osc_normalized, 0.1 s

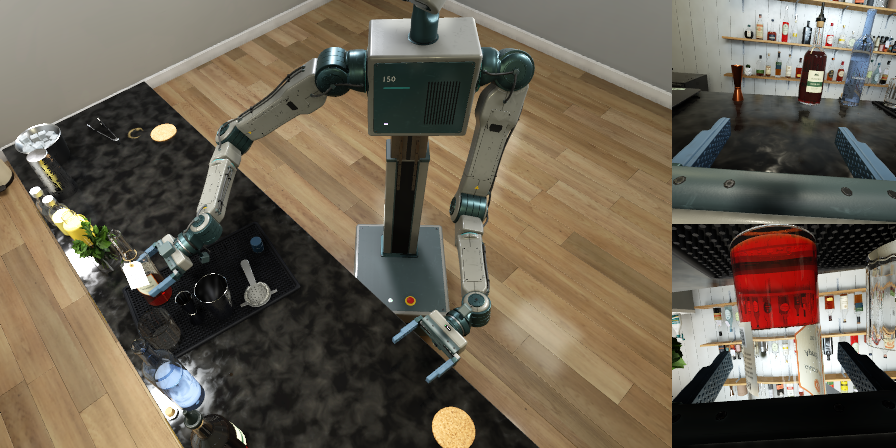R 582 -746 115, 62 -74 -25, 77 64 1, 110. L 773 -25 102, 63 -77 0, -77 -63 0, 110. Camera 1189 -121 1168, -60 -9 -79, -6 100 -6

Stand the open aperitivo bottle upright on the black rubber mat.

[0.000, 0.000, 0.000, 0.000, 0.000, 0.000, -1.00, 0.000, 0.000, 0.000, 0.000, 0.000, 0.000, -0.99]
